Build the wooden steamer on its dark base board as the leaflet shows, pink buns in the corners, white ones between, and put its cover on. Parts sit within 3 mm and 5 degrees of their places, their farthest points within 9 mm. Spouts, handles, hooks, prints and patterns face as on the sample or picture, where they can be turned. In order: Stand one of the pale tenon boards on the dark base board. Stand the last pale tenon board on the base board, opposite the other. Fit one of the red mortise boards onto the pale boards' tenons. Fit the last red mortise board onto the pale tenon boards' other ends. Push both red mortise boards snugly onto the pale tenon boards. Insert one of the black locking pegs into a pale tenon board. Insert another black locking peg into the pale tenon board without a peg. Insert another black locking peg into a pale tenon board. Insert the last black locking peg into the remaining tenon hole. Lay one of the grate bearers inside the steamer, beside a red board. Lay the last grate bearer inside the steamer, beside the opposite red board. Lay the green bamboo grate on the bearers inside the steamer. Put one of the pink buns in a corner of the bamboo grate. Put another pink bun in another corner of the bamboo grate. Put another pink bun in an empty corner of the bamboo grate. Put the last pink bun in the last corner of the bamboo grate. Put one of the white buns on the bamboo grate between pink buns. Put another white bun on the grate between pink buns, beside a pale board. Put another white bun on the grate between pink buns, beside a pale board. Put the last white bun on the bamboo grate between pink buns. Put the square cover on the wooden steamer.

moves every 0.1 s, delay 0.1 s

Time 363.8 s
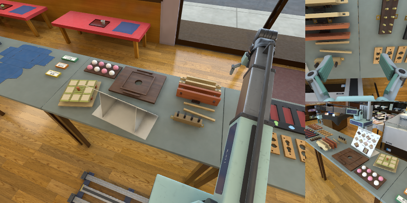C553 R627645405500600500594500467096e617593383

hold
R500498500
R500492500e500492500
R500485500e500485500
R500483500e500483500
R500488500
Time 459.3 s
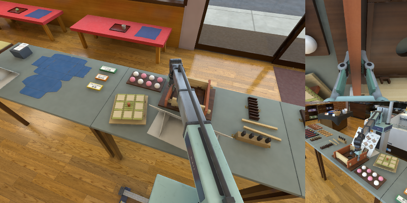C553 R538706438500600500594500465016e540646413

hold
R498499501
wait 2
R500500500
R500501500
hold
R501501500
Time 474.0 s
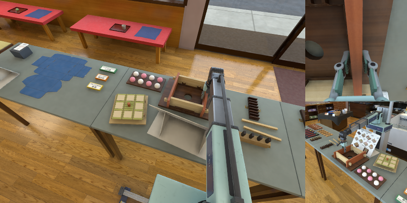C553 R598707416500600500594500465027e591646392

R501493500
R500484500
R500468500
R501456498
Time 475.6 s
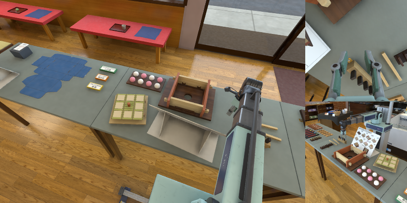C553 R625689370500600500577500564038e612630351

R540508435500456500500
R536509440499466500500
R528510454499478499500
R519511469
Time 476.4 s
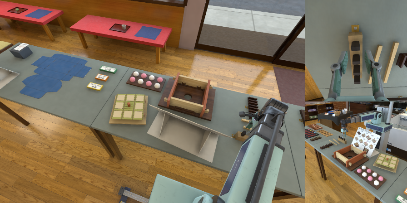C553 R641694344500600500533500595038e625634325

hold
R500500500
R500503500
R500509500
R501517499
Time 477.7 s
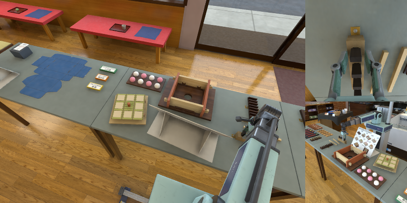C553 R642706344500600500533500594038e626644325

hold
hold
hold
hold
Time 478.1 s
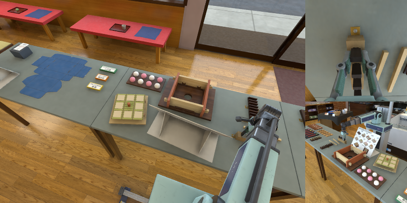C553 R642706344500600500533500594021e626644325

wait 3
R500494500
R500486500
R500471500
R499459500
R497455502
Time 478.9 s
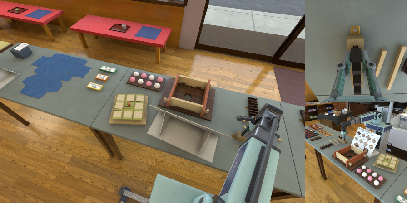C553 R642702344500600500533500594021e625641325

R493457505
R482465516
R469473528
R455482540
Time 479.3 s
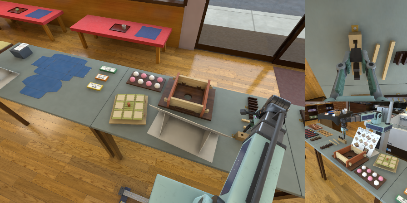C553 R640688345500600500533500594021e624629326

R446487548500501500500
R441492551
R439495553
R438497553
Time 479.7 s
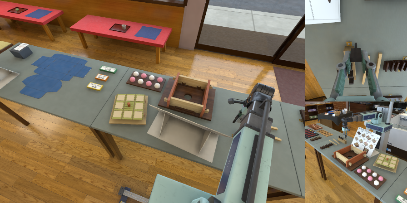C553 R624683359501600500533500594021e611625338

R439498553500501500500
R444498549
R451500543
R463503532
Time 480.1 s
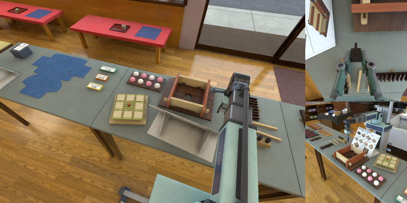C553 R602682378501600499534500594021e592624357

R475508521
R487512511
R495515505
R498512502
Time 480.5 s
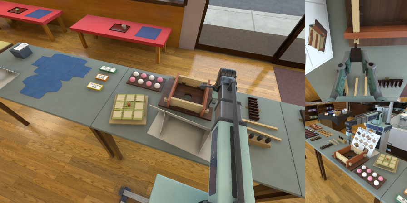C553 R595684385501600499534500594021e587626362

hold
hold
hold
hold
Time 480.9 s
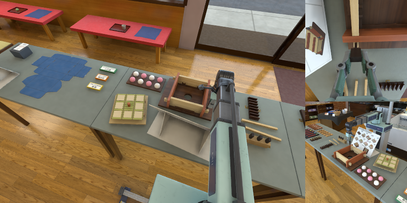C553 R594687386501600500534500594021e587628362

R499501500
R498503501500499500500
R497505501
R498507501
R499508501
R499508500
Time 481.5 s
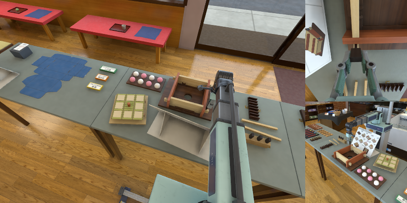C553 R593688386501600500534500594021e586630362

R500510500
R500513500
R500516500
R500519500
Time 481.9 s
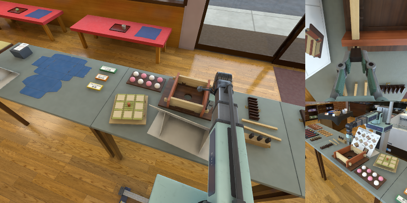C553 R593691386501600500534500594021e586632362

R500519500
R500517500
R500513500
hold
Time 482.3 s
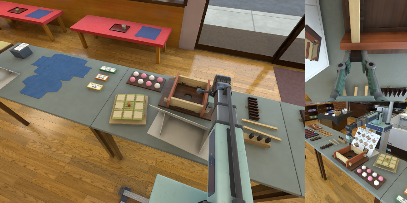C553 R593695386501600500534500594021e586636363

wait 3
R500502500
R500501500500500500510
R500501500500500500508
hold
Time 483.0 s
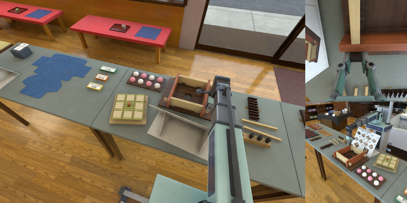C553 R593696386501600500534500594021e586637362

hold
R500499500
R500494500
R500488500
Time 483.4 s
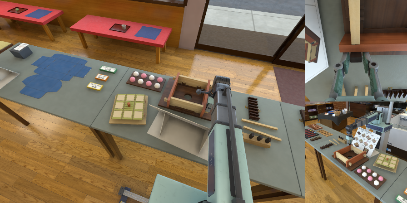C553 R593697386501600500534500594029e586637362

R500478500
R499471500
R495474502
R492482503500500501500
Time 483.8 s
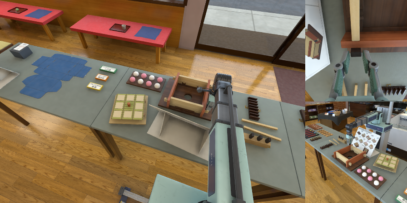C553 R593691386501600500534500594029e586632362

hold
R496497502500500501479
R499502500500500500500
R499505500
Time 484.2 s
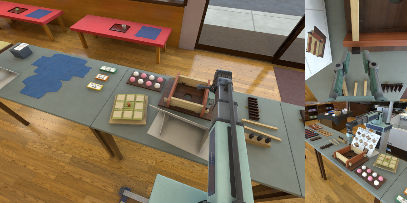C553 R591686387500600500534500594029e585628363

R500509500
R500512500
R500514500
R500514500
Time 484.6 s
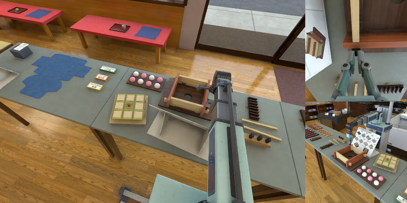C553 R591689387500600500534500594006e584630363

R500516500
R500515501
R500511500
hold
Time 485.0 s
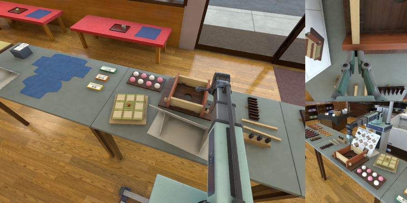C553 R591691387500600500534499594006e584632363

hold
R500506501
R500500501
R500495500
R503491497
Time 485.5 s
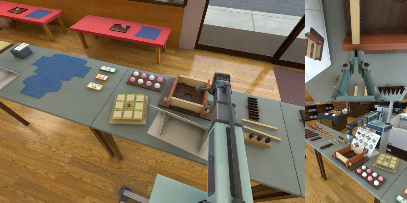C553 R591691387500600500534500594006e584632363

R514489489
R527490479
R544494468
R556496458
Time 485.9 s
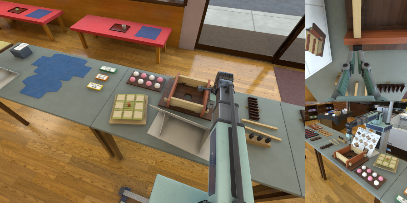C553 R595688384500600500534500594006e587630360

R564498451
R567499448500500500532
R569500447
R569500447
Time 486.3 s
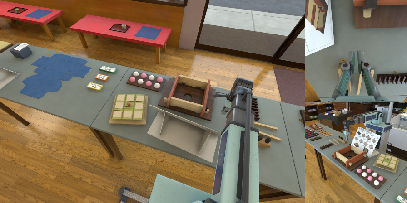C553 R614687370500600500534500594007e603629347

R570502447
R569504448500499499500
R564509452
R555514458
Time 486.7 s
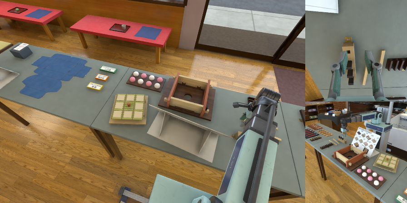C553 R636687352499600501533500594038e621629332

R539517470
R524518482
R512513492
hold
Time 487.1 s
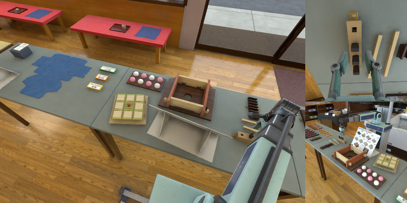C553 R651692341500600501533499595038e633633323

hold
hold
hold
R500506500
R500513499
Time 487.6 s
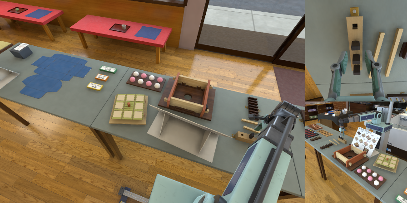C553 R652694340500600501533499595038e634635322

R501523499
R501529500
R500528500
R500522500
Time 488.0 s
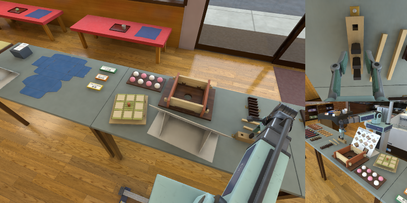C553 R652700340500600501533499594038e635640322

hold
hold
hold
R500500500500500500462
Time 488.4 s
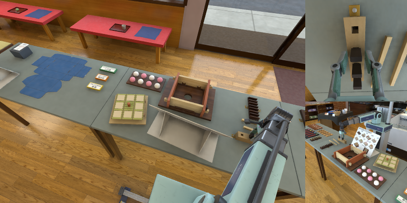C553 R652705340500600500533500595038e635644322

hold
hold
hold
hold
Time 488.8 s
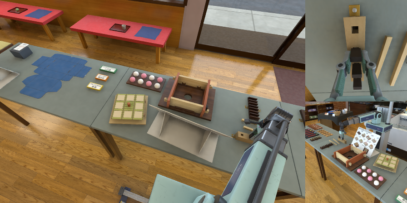C553 R652705340500600500533499595021e635644322

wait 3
R500494500
R500486500
R500471500
R499458501
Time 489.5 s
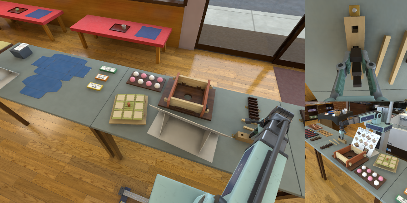C553 R652703340500600501533499595021e635643322

R498454504
R496456510
R490465526
R484474543
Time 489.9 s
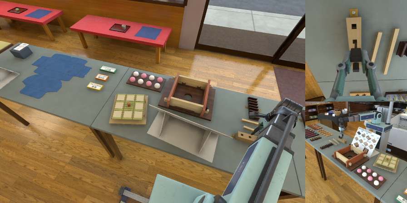C553 R652689342500600501533499595021e634632323

R478483560
R473490571
R471494576
R470497578500501500500
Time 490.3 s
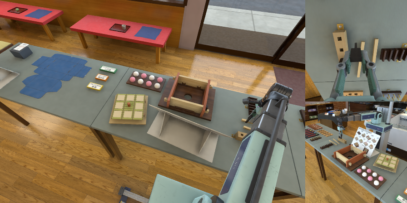C553 R645683361500600500533500595021e630626338

R470497579
R470498579
R470498579
R470498578
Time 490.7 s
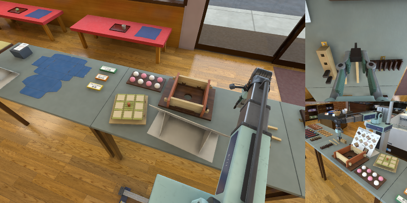C553 R635682386501600500534500594021e623625362

R470498578501501500500
R470498578
R471499578
R471499577500501501500
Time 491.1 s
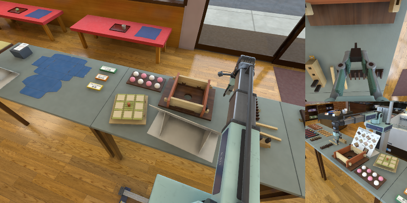C553 R626681412501600500534500594021e616624386

R473499572
R475500564
R481504548
R487508533
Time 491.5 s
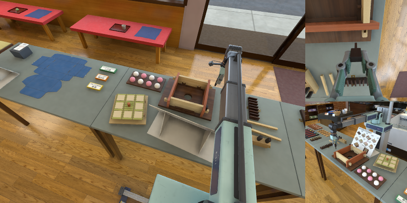C553 R617681435500600499535500594021e610624409

R494513517
R497515508
R499512502
hold
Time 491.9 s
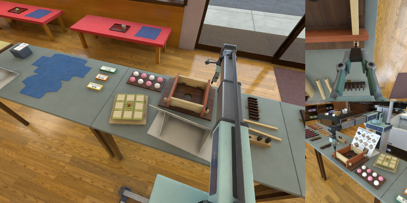C553 R615685441500600500535500594021e607627417

hold
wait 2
R499502501500499499500
R498503501
R497505501
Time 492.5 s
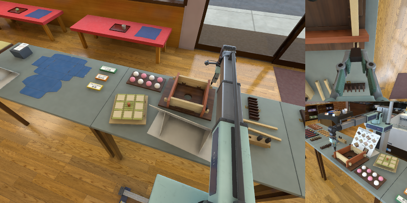C553 R615686441500600500535500594021e607629417

R497506501
R499508501
R499509500
R500511500
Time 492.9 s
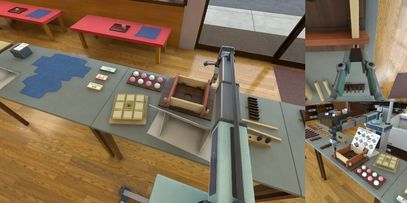C553 R614688441501600500534500594021e606630418

R500512500
R500515500
R500519500
R500520500
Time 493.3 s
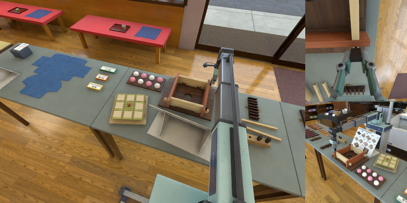C553 R614691442501600500534499594021e606633418

R500520500
hold
hold
hold
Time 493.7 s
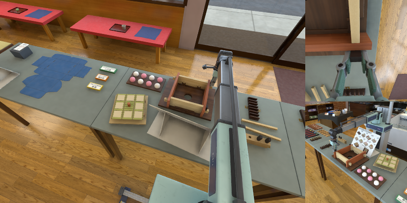C553 R614696442501600500534499594021e606637418

hold
R500503501
R500501501500500500510
R500501501500500500508
hold
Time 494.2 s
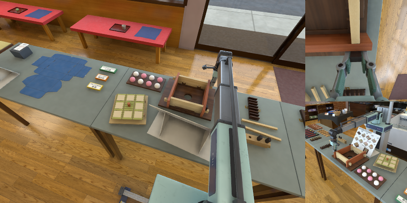C553 R614696442501600500534500594029e606637418

hold
R500498499
R500494500
R500488500
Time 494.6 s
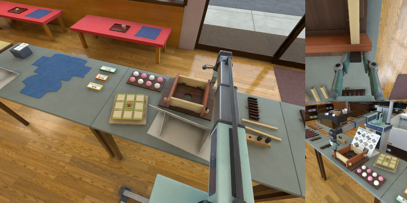C553 R614696441501600500534499594029e606637417

R500478500
R499472500
R496474501
R492482502500500501500
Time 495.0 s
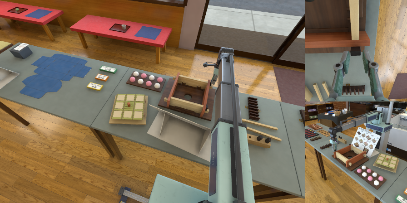C553 R614689441501600500534499594029e606632417

hold
R495498501500500501479
R498503501
R499507501
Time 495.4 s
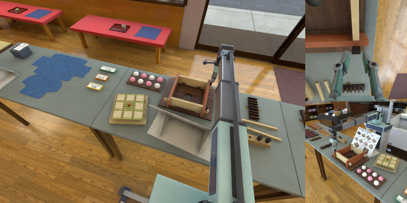C553 R612686442500600500534500594029e605628418

R500511500
R500514500
R500516500
R500517500
